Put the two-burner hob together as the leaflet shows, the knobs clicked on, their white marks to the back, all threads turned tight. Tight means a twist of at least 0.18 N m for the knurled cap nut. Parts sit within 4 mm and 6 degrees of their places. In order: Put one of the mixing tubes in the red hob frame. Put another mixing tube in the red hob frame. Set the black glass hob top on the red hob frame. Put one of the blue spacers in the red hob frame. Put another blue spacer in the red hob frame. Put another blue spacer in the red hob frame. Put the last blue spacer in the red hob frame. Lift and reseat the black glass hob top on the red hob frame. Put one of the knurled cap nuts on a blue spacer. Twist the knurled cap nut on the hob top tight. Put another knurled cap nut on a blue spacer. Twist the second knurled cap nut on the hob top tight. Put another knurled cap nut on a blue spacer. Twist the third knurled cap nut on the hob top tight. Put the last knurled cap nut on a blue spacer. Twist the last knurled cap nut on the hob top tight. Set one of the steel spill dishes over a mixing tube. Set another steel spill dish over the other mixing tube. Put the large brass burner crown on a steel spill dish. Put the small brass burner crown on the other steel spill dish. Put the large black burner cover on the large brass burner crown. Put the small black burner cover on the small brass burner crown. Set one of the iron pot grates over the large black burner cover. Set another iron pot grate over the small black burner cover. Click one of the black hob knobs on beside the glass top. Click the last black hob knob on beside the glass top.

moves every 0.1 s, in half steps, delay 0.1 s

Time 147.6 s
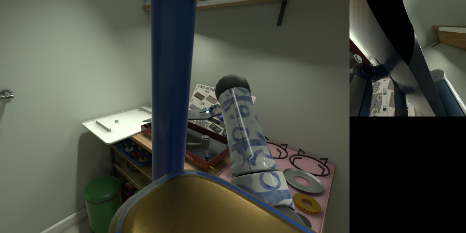C522 R549572455439473574574446541009t500482645i497498635m490487638e544529373

R498502499509500514500e518502503
R498502499
R498504499e516506505
R500504497e522504504
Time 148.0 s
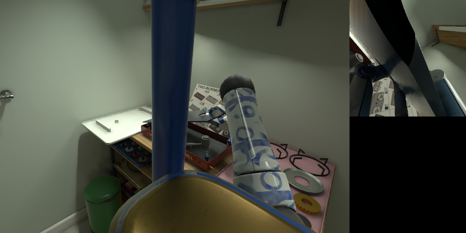C522 R549575455439472574574447540009t500482645i497498635m490487638e547530373

R500502497511498513500e519504504
R498502499
R498504499e514508505
R498506499e518506503
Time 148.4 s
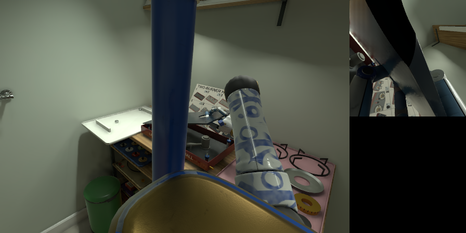C522 R549577454439471574574446540009t500482645i497498635m490487638e551530373

R498506499e516508505
R497504500e514508505
hold
hold
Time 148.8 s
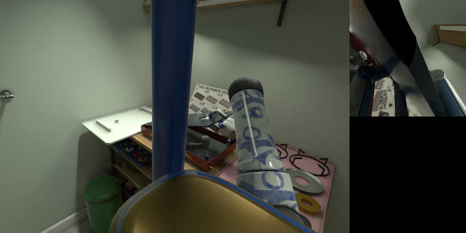C522 R550580454439471574574446540009t500482645i497498635m490487638e553531374

hold
hold
R498504499496498502500t499519491i495496496m521502489
R501510498493498500500t500507498i498499499m507500498
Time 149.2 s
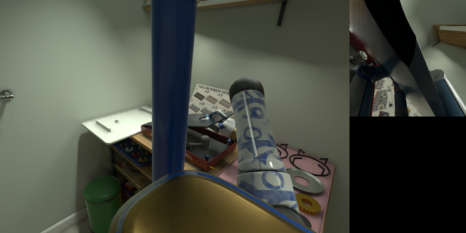C522 R549581454438475574573446543007t500484645i497499636m491489638e553530373

R502512497494498501500t500498500i501500500m499499500
R505512496494496501500t500497500m498499500
R505510496491496499500t500497500i502501500m498501500
R505510496490496497500t500499499i503501500m498502500
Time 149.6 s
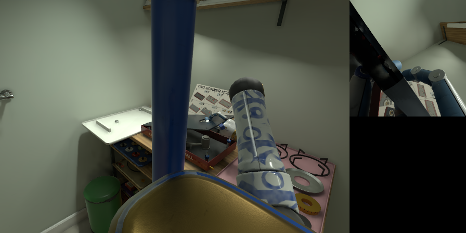C522 R550584454436480574571447547012t500477646i498499636m489487638e553531374

R506510495488498496500t500497499i509505503m493508502
R506510495486498495500t500492499i519511507m485519506
R505508494487498493500t500486500i526515509m479529508
R505510494487498491500t500479499i527515507m473534506
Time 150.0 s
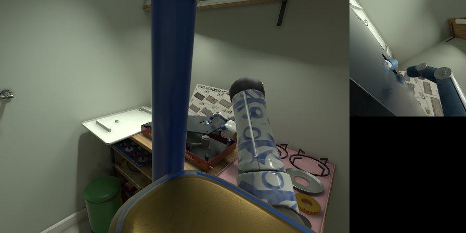C522 R551587453435487575569448551031t500469646i514508642m477497642e553531373

R503510492487498491500t500475499i525514504m469536502
R502508494487500491500t500475499i517510502m471536499
R504508495487500491500t500476499i510506501m469538499
R501508496487498491500t500484499m482528496
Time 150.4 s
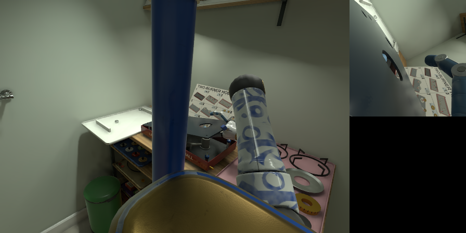C522 R552591453434500575564448557093t500448644i538522646m442532643e552528372

R497508490487498491500t500500501i495497500m510502502
R498506489487498491500t500514501i484491497m529484503
R499506492487498491500t500525498i476486493m541473498
R499504494487498491500t500529494i470483486m544473490
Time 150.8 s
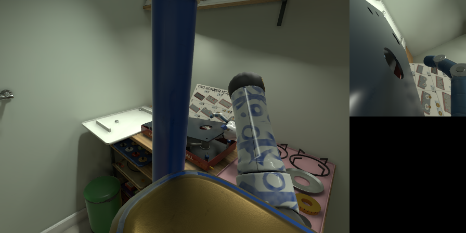C522 R552593452433509574560449561065t500458645i525515644m456524646e551527371

R499504494490500490500t500516497i485491494m529485494e483490493
R499504494490500490500t500507500i497498501m515496498
R502504494490498490500t500493503i518510509m501504502
R502502494490498490500t500491502i520512507m497507502
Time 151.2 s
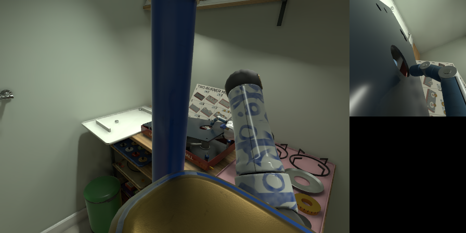C522 R552596451434520572556450566039t500468645i519511643m473512644e548525370

R501502496490500490500t500502501i502501503m505502501
R502504494488500489500t500504501i495497501m503501501
R504506495487500488500t500501501i497498501m498502501
R504504495488500489500t500487501i516509502m489507502
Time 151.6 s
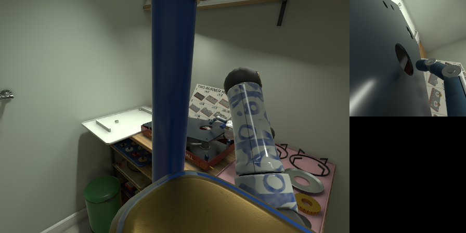C522 R553598450435528570553451569039t500469646i519511645m474514645e547523368

R504504495488500489500i518510501m488507501
R502504494487498488500t500490500
R502504494488498489500i507504500m496503500
R506502492491500491500t500498500i504502500m498502500
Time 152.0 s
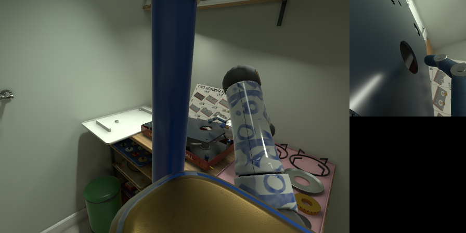C522 R553600449436537567549453573070t500456646i536521646m462521646e546522367

R508500489m499502500
R509498487498498496500
R509498487498498499500t500499500i501501500
R509500487m500501500
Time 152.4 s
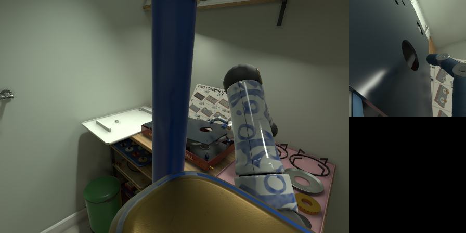C522 R556600447436538566549454574074t500455646i539522646m460522646e547522367

R509498487498498499500
R512498487501498498500e500502503
R512498487
R509498487498498499500
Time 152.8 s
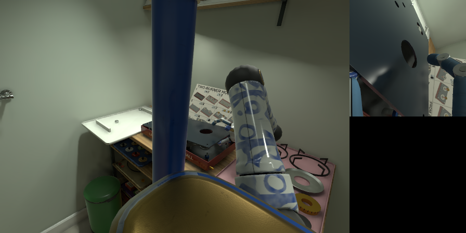C522 R558601444435537566548453574075t500454646i539522646m459521646e548522368

R512500487497498498500
R513504485496500495500
R513506485493500493500
R513506485492500494500
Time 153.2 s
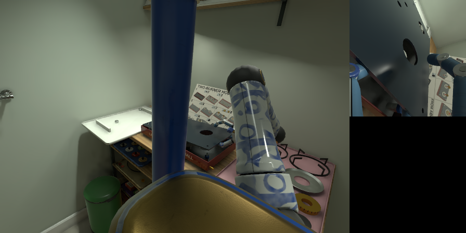C522 R560602441436540565547454575076t500453646i539522646m459522646e548522368

R515506486492500494500t500514500i487493500m513495500
R515506486491498491500t500501500i499499500m501501500
R513506485490498493500i503501500
R512506487492500494500t500499500i504502500m499501500
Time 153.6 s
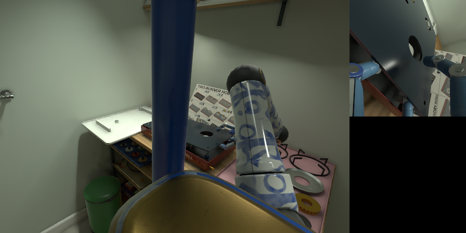C522 R563605438438546563545455577070t500455647i535520647m463521646e549522367

R512506487492500494500t500513500i486492500m509495500
R509506487492500494500
R507502490
hold
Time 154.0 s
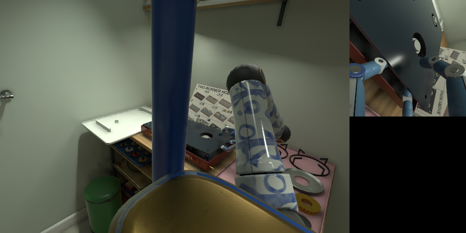C522 R565607436440551561543456579050t500463648i523513647m469517647e548522367

hold
R501496498
hold
R502494497502500504500
R503492492505500506500
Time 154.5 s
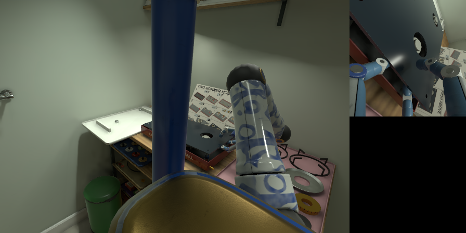C522 R565607436439550562544456578048t500463648i522512647m469517647e549522367

R503496492504500505500
R501502496
R502504497
R502504497
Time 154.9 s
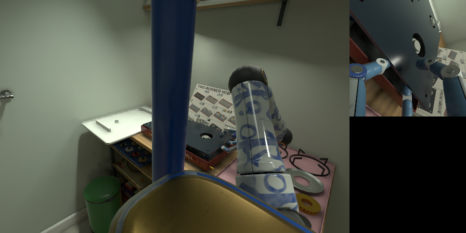C522 R565608435438547563545455577048t500464648i522512647m469516647e550523368

R504502495
R505500494497500498500
R506498492
R506498492497500498500
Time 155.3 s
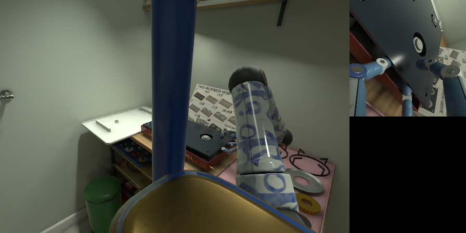C522 R566609435439549562544455578047t500464648i522512647m469516647e550523368

R507498493e496502502
R506496495
R505496494497500500500
R506496492
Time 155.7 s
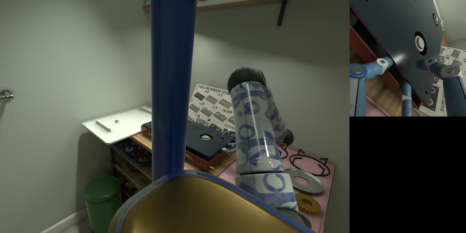C522 R567609434439550562544456578048t500464648i522512647m469515647e550523368

R506496492t500490499i518511500m492507500
R504498495
R504496495
R506500495t500503499i501501499m502500499
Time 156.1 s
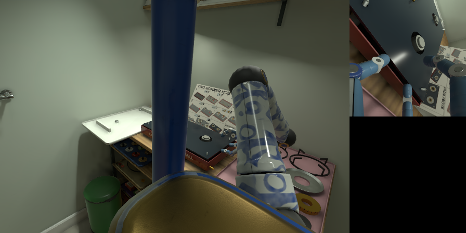C522 R568608432439550562544457579072t500455647i537522647m462521647e550523368

R510496490497500498500t500500499i502501500m499501500
R513490485495500494500t500498500i502501500m497502500
R517480480493500493500m496502500
R520470480491500491500
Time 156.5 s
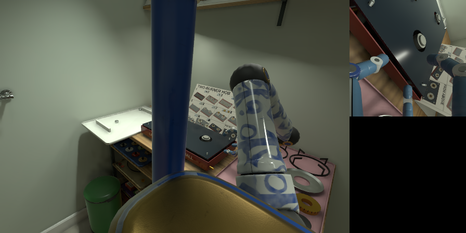C522 R571606429441554560542458580075t500454647i539523647m461523647e550520366

R519454481
R513440485497498498500e494472471
R510444490i501500500
R506456495500500500500
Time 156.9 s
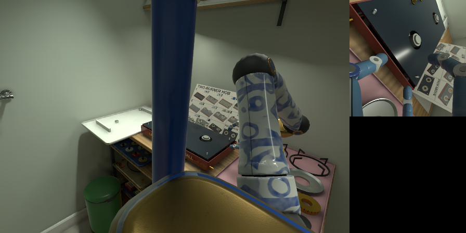C522 R574595426442558558541459582076t500454647i540523647m460523647e549514359

R504476498
hold
hold
hold
hold
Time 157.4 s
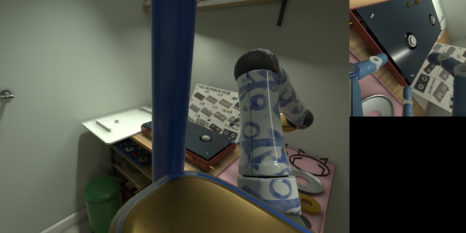C522 R575592426442557558541459581077t500454647i540523647m460523647e549512358

hold
hold
R500502500
hold
hold
R500500500
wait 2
R497500500
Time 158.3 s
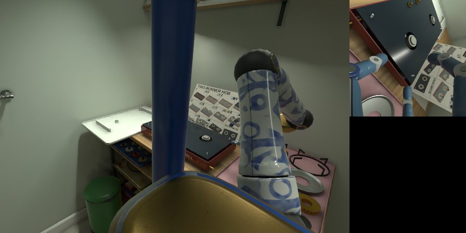C522 R575592426442557558541459581077t500454647i540523647m460523647e549513358

R492500501501504498500
R484500501504508495500e477490488
R477500498505510494500e467486484
R474502496505512494500e463482476
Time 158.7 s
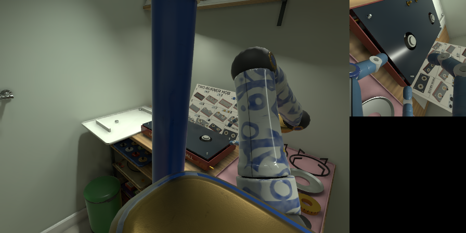C522 R571593426448558563544455578077t500454647i540523647m460523647e545511355

R470504490505516494500e460478466
R474508491507522487500e457474457
R503514500511526471500e463476456
R551516518516526450500e478484469
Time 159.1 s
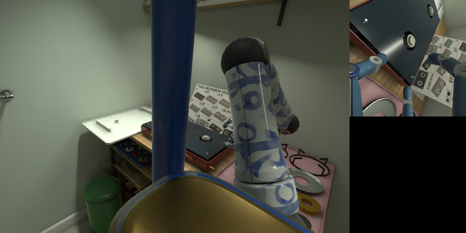C522 R570595426470559575548442566077t500454647i540523647m460523647e536506347

R598512532515528432500e490492483
R626508530505528422500e497496493
R636504510490530419500e501498498
R634506486478532422500e500498500
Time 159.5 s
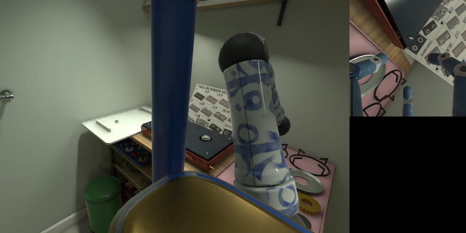C522 R596597430515562577523422558077t500454647i540523647m460523647e536505346

R613512466462530433500e502502501
R584518460450528449500e504504505
R542518473451522469500e507504510
R496518502454516489500e515506513
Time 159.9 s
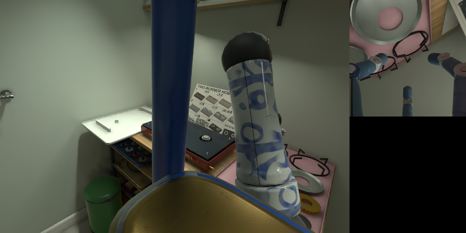C522 R614601422552570549508439579077t500453647i540523647m460523647e538505346

R456514530459510505500e524508515
R423508538463504517500
R404498534465500524500
R391490524468494531500
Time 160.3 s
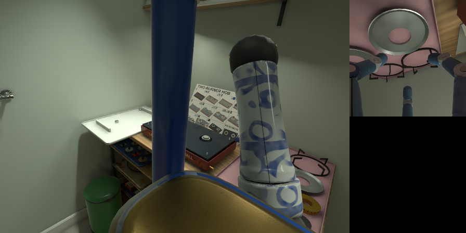C522 R599604428545586524516466593077t500453647i540523647m460523647e543506349

R387482517470490535500e529502504
R389472511474486536500e530502502
R396464506479484536500e526500502
R407460502481482533500e522500501
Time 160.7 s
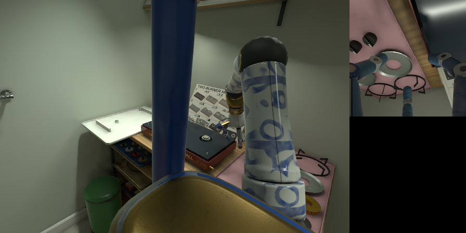C522 R572599429519598508512490599077t500453647i540523647m460523647e548506349

R425462498486484527500e517502500
R444468496489488522500e514502501
R461474496493490517500
R480486500497494510500
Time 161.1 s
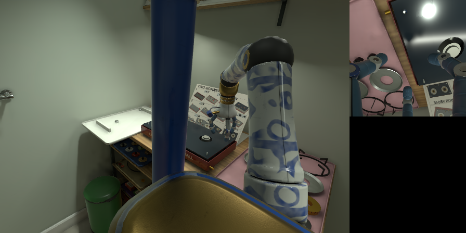C522 R558591428502600500502500600077t500453647i540523647m460523647e550506349

R496494502
hold
hold
hold
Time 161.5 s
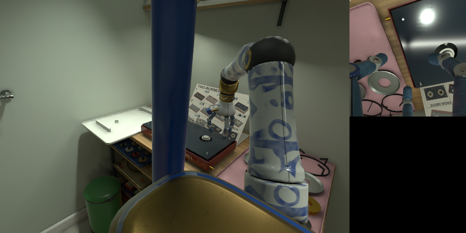C522 R557591428500600500501500600077t500453647i540523647m460523647e551506349

R500500500
B500502500
B500506500
B500511500
B500515500
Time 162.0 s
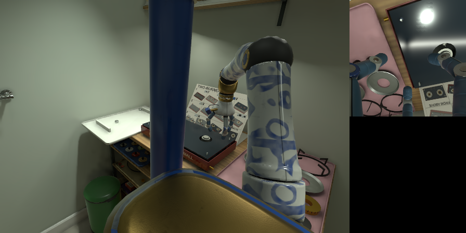C522 R555591430500600500501500600077t500453647i540523647m460523647e549506351

B501519499
B501523499
B500527500
B500530500
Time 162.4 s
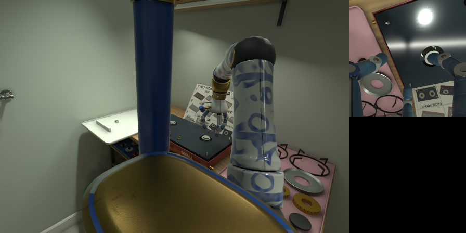C522 R547591438500600500501500600077t500453647i540523647m460523647e542506358

B501533499
B501537499
B501540499
B501543499
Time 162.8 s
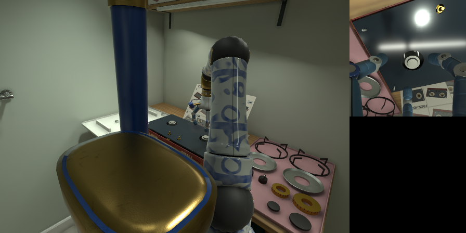C522 R536591451500600500502500600077t500453647i540523647m460523647e531506370

B501545499
B501547499
B501549499
B501550499
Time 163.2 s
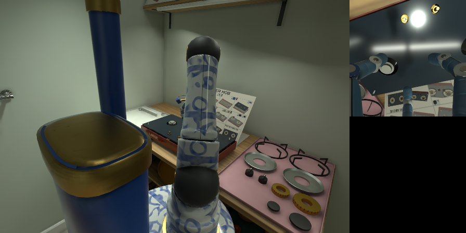C522 R522591466500600500502500600077t500453647i540523647m460523647e517506385

B501551499
B501552499
B501552499
B501552499
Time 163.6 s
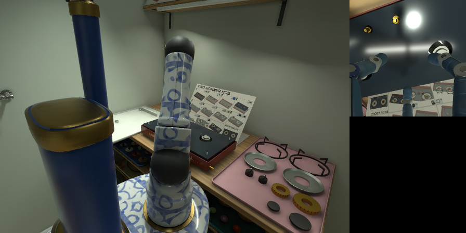C522 R508591481500600500502500600077t500453647i540523647m460523647e501506401

B501552498
B501551498
B501550499
B501549499
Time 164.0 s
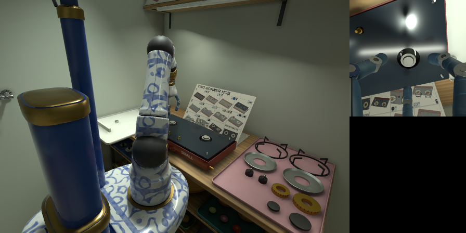C522 R491591499500600500503500600077t500453647i540523647m460523647e485506418

B501547499
B501544499
B501543499
B501540499
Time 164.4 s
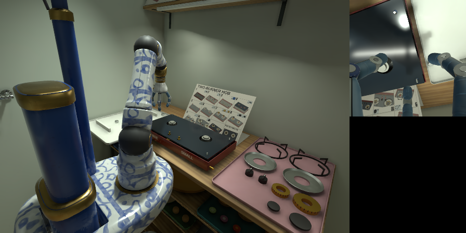C522 R479591512500600500503500600077t500453647i540523647m460523647e472506433

B501537499
B501533500
B501530500
B500527499
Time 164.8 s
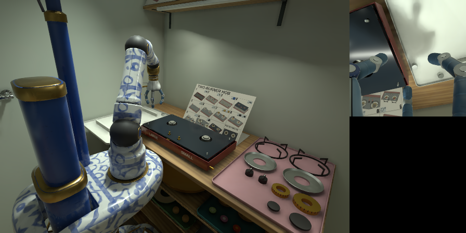C522 R469591523500600500503500600077t500453647i540523647m460523647e461506444

B500524499
B501519500
B501515500
B500510500
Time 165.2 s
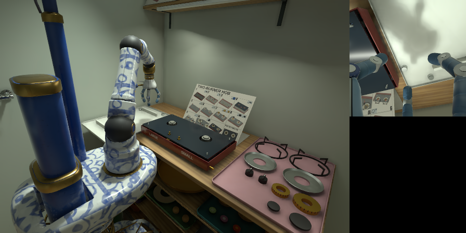C522 R464591529500600500503500600077t500453647i540523647m460523647e455506450

B500506500
hold
hold
hold
